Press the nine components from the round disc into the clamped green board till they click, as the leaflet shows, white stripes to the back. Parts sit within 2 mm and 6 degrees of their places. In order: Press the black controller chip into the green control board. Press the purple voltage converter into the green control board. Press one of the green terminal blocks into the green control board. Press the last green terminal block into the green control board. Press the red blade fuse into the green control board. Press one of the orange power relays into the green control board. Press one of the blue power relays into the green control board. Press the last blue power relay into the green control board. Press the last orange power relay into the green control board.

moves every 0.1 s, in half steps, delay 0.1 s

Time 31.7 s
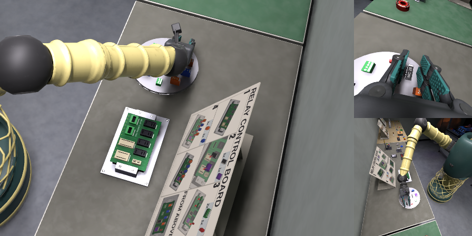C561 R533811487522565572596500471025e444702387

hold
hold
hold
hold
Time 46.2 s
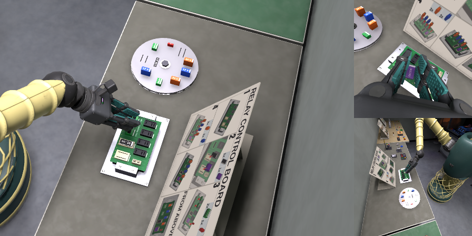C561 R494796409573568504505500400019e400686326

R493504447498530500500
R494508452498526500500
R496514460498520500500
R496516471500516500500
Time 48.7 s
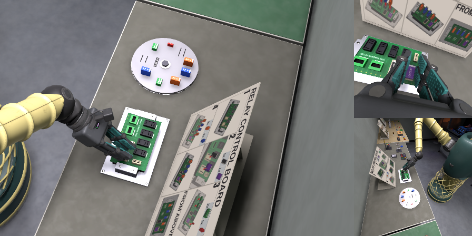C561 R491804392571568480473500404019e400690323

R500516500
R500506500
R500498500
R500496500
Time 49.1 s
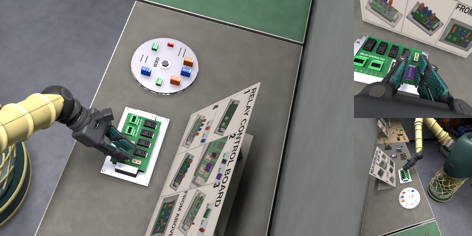C561 R491804392571568480473500404019e401690323

hold
hold
R500498500500500500510
R500498500500500500505
hold
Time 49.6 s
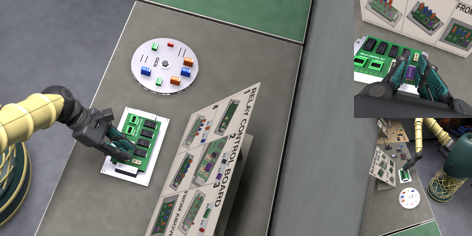C561 R491804392570568480473500404020e400690323

R500498502
R500486502
R501472504
R506466518
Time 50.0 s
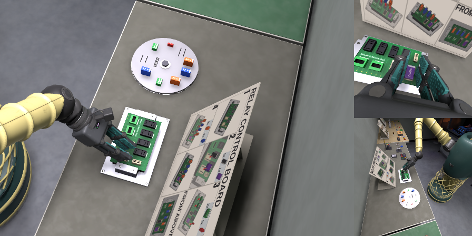C561 R491803392570568480473500404024e400689323

R513468536
R521474556
R527480571
R531488583
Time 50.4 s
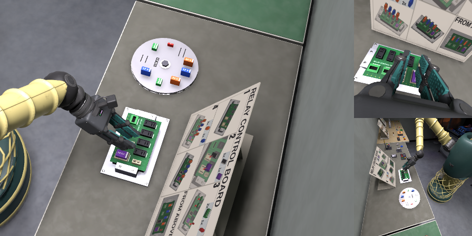C561 R494796399570568480473500404024e401684330

R534496587500500500511e557484586
R535504594
R536506598500500498500
R538510600
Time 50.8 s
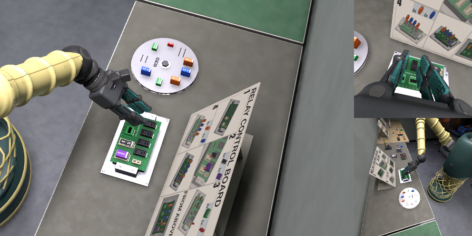C561 R502795418570568480473500404035e413681348

R539510601
R537512594500500500500
R531514584
R524516569500500498500
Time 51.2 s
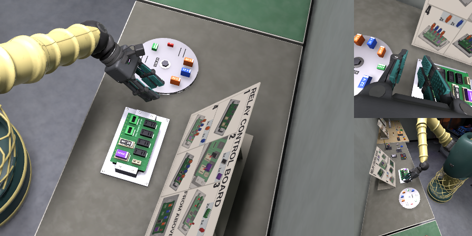C561 R510797439570568479472500404035e426683368

R519518553
R515518542
R513514536
R511512527
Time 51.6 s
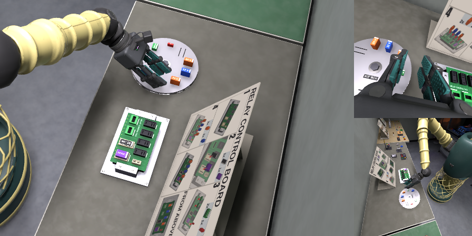C561 R515801452570568479471500404035e433687380

R506508518
R504502509
hold
hold
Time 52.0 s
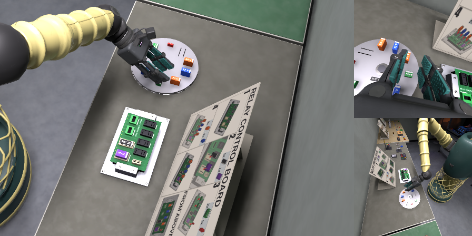C561 R517803456571568479472500404035e435689383

hold
R498514500
R498528498
R498532498500498500500
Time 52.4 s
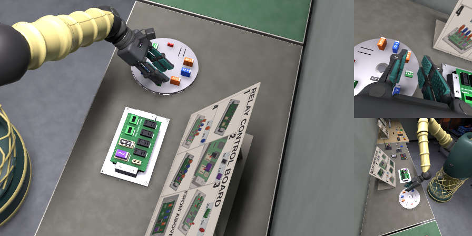C561 R516805456571568479472500404035e436690384

R498526500
R498516500
R498510502
R500506502
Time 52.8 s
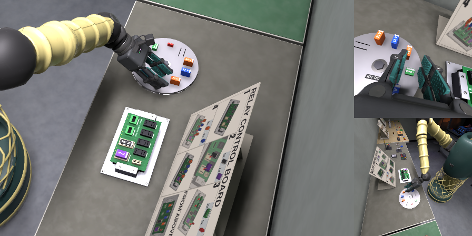C561 R516810456571568480472500404035e438693384

R500502500
hold
R500500500500500500474
hold
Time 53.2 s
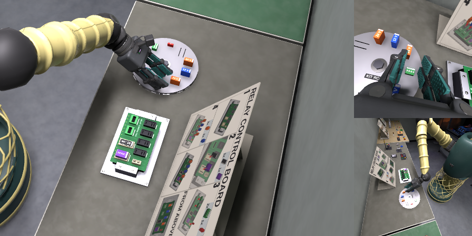C561 R516811456571568480473500404035e438693384

hold
hold
hold
hold
R500488500
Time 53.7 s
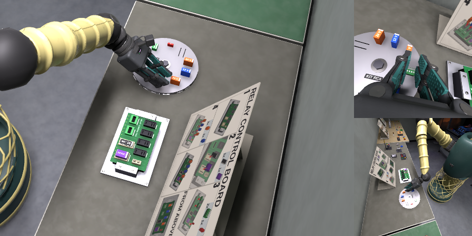C561 R516811456571568480472500404020e438693384

R498474498
R491460486e475470484
R484454470
R481458457
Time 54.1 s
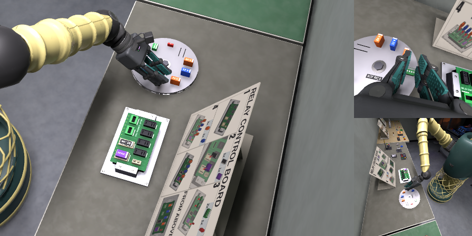C561 R515804454571567480473500404020e435690382

R479466448
R475476445
R474484443
R472492439
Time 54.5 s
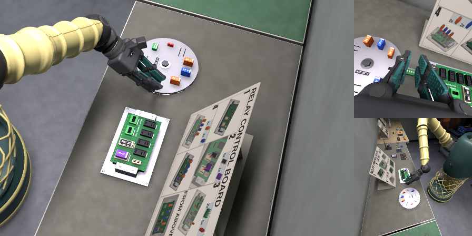C561 R510798442571568480473500404020e428684371

R471494436
R469496434
R470496432
R473500437498500502500
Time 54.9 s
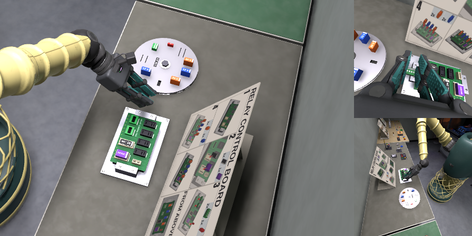C561 R503797428571568480473501404020e420682358

R475506443
R479510455
R483514464
R487514475
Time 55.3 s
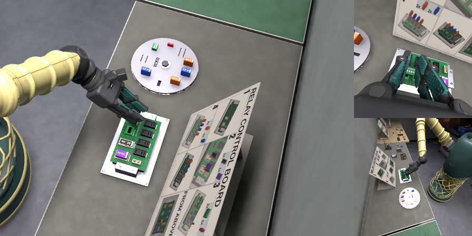C561 R498798416571568480473500404020e414682347

R490512479
R492510482e494502490
R493508484
R495502493
